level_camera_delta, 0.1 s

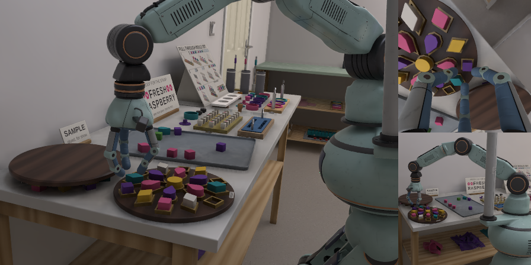R -130 294 747, 0 100 0, -100 0 10, 31, tips 0 -24 147, 20 12 146, -20 12 147. Base. Camera 365, 1 27 96, 100 -5 0

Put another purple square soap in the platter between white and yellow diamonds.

R505489536500497500502t500499500i501501500m499500500 B500500500
